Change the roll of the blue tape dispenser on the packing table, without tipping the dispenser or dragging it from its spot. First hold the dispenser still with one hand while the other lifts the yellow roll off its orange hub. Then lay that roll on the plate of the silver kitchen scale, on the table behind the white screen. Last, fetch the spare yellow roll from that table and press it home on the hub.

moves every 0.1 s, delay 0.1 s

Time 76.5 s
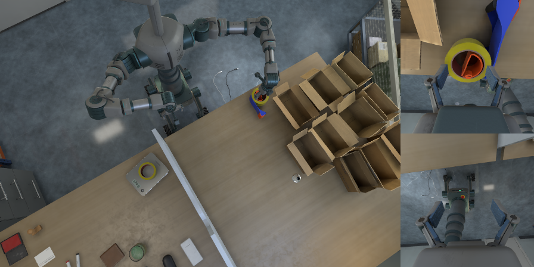C577 R460837356500600500410500457096e383767343 L596865393501600500413501450080e587807473

L499500500
hold
hold
hold
L499500501
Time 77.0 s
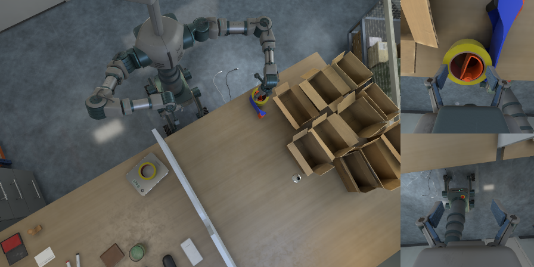C577 R460837356500600500410500457096e383767343 L596866393501600500413500450080e587807473

L499503501
L499504501
L498504500
L498504500
L499504501
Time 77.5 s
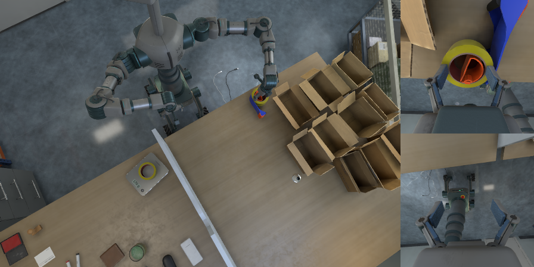C577 R460837356500600500410500457096e383766343 L596869393501600499413500450080e587807473

L499506501
L499508501
L499510501
L499512501
L500514501
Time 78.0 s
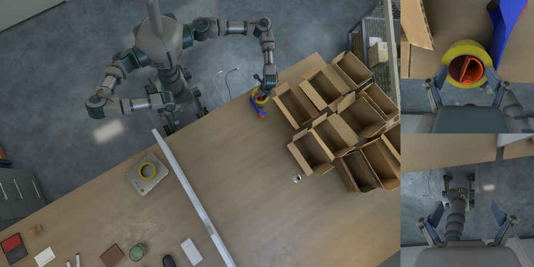C577 R460837357500600500410500457096e383767343 L596869393501600499413501450083e587808473

L499516501
L501500500
L501499501
hold
hold
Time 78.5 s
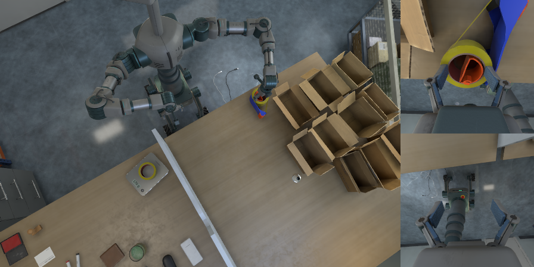C577 R460837356500600500410500457096e383767343 L596869392501600499413500450080e587808473

hold
hold
L498491502
L498482502
L499484501
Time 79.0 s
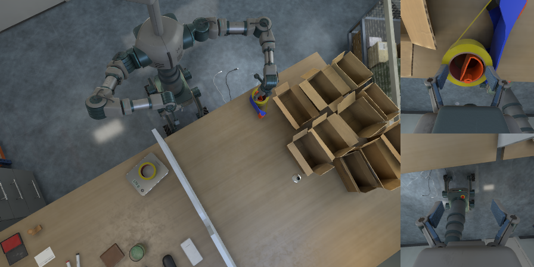C577 R461837356500600500410500457096e383767343 L596866393501600499413500450080e587807473

hold
L499497500
hold
hold
hold
L498492501
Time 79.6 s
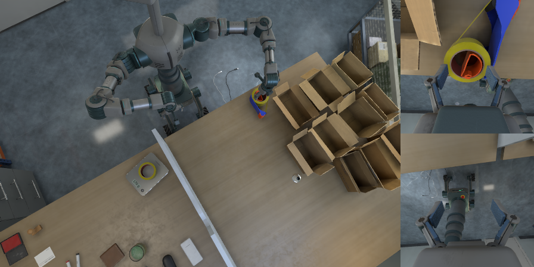C577 R460837356500600500410500457096e383767343 L596864393501600500413500450080e587807473

L498484501500500500505
L496472506
L494462511500500500510
L490460518
L488464522500500501505
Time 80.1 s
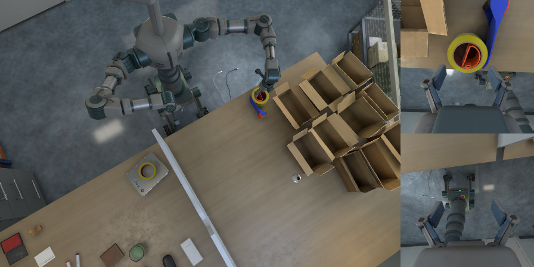C577 R460837356500600500410500457096e383766343 L594851396501600499413500450093e587803478

L490474518501500501500
L494483512
L496491505
hold
hold
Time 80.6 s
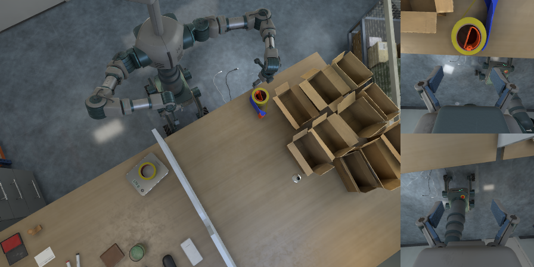C577 R460837356500600500410500457096e383767343 L591842403500600500413500450096e586802482

hold
hold
hold
hold
hold
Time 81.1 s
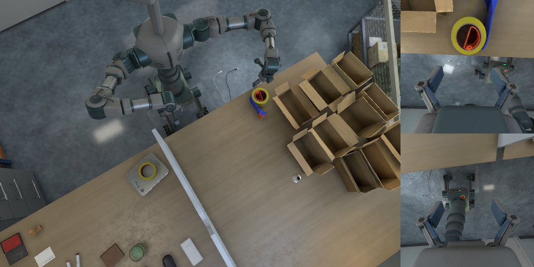C577 R460837356500600500410500457096e383767343 L591842403500600500413500450096e587802482

hold
hold
hold
hold
hold
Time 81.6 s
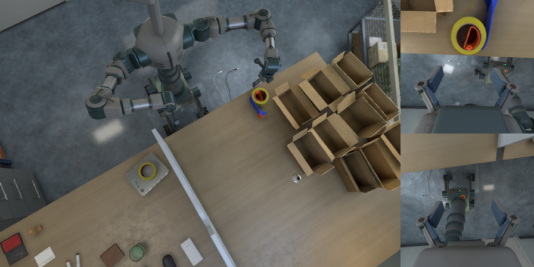C577 R460837356500600500410500457096e383767343 L591842403500600500413500450096e587802482

done
